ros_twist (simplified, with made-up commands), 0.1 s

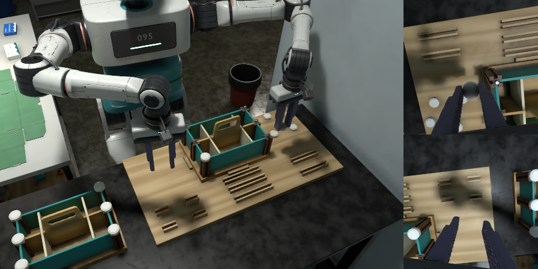R 506 -56 213, 0 0 -100, -17 -99 0, 44. L 426 384 155, 0 1 -100, 9 -100 -1, 30. Base. Camera 1124 -184 986, -64 25 -72, 34 94 2

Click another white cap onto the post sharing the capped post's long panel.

right_twist: {linear: {x: 0.022, y: -0.068, z: 0.017}, angular: {x: 0.00, y: 0.00, z: 0.00}}
right_gripper: {position: 0.044}
left_twist: {linear: {x: 0.017, y: -0.144, z: 0.003}, angular: {x: 0.00, y: 0.00, z: 0.00}}
left_gripper: {position: 0.000}
cmd_vel: {linear: {x: 0.000, y: 0.000}, angular: {z: 0.00}}
